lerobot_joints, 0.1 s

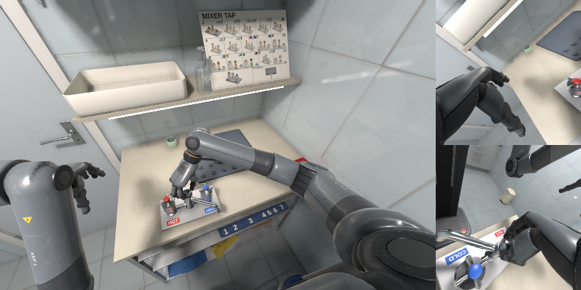R joints 47 34 -49 99 90 -83 -61, 473 6 139, 1 0 -100, -54 84 0, 27, tips 17 25 123, 25 66 125, 6 69 124, -13 41 57. L joints 10 8 2 138 7 -111 7, 467 267 272, 0 0 -100, -100 0 0, 96, tips 17 13 122, 29 -106 123, 6 -107 125, -18 -107 121. Torso joints 762. Base. Camera 129 -22 682, 71 -19 -68, -26 -96 0
{"right_j1.pos": 46.7, "right_j2.pos": 33.7, "right_j3.pos": -48.9, "right_j4.pos": 99.1, "right_j5.pos": 90.2, "right_j6.pos": -82.9, "right_j7.pos": -61.4, "right_grip.pos": 28, "right_thumb_x.pos": 16.9, "right_thumb_y.pos": 24.8, "right_thumb_z.pos": 123.4, "right_index_x.pos": 25.3, "right_index_y.pos": 66.4, "right_index_z.pos": 124.5, "right_middle_x.pos": 5.6, "right_middle_y.pos": 69.4, "right_middle_z.pos": 124.0, "right_ring_x.pos": -13.4, "right_ring_y.pos": 41.4, "right_ring_z.pos": 57.4, "left_j1.pos": 10.4, "left_j2.pos": 7.8, "left_j3.pos": 1.6, "left_j4.pos": 138.4, "left_j5.pos": 6.5, "left_j6.pos": -111.3, "left_j7.pos": 7.2, "left_grip.pos": 100, "left_thumb_x.pos": 16.9, "left_thumb_y.pos": 12.7, "left_thumb_z.pos": 122.0, "left_index_x.pos": 29.1, "left_index_y.pos": -106.0, "left_index_z.pos": 123.5, "left_middle_x.pos": 5.6, "left_middle_y.pos": -106.9, "left_middle_z.pos": 124.6, "left_ring_x.pos": -18.0, "left_ring_y.pos": -107.0, "left_ring_z.pos": 121.0, "t1.pos": 761.8, "forward.pos": 0.0, "left.pos": 0.0, "turn_left.pos": 0.0}

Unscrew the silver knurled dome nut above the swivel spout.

{"right_j1.pos": 54.2, "right_j2.pos": 27.6, "right_j3.pos": -52.1, "right_j4.pos": 87.8, "right_j5.pos": 96.5, "right_j6.pos": -95.9, "right_j7.pos": -84.0, "right_grip.pos": 13, "right_thumb_x.pos": 17.6, "right_thumb_y.pos": 45.8, "right_thumb_z.pos": 117.4, "right_index_x.pos": 24.3, "right_index_y.pos": 55.4, "right_index_z.pos": 121.5, "right_middle_x.pos": 5.6, "right_middle_y.pos": 58.9, "right_middle_z.pos": 120.2, "right_ring_x.pos": -13.3, "right_ring_y.pos": 41.2, "right_ring_z.pos": 57.6, "left_j1.pos": 10.5, "left_j2.pos": 7.8, "left_j3.pos": 1.7, "left_j4.pos": 138.3, "left_j5.pos": 6.7, "left_j6.pos": -111.4, "left_j7.pos": 7.1, "left_grip.pos": 100, "left_thumb_x.pos": 16.9, "left_thumb_y.pos": 12.7, "left_thumb_z.pos": 122.0, "left_index_x.pos": 29.1, "left_index_y.pos": -106.0, "left_index_z.pos": 123.5, "left_middle_x.pos": 5.6, "left_middle_y.pos": -106.9, "left_middle_z.pos": 124.6, "left_ring_x.pos": -18.0, "left_ring_y.pos": -107.0, "left_ring_z.pos": 121.0, "t1.pos": 761.8, "forward.pos": 0.0, "left.pos": 0.0, "turn_left.pos": 0.0}
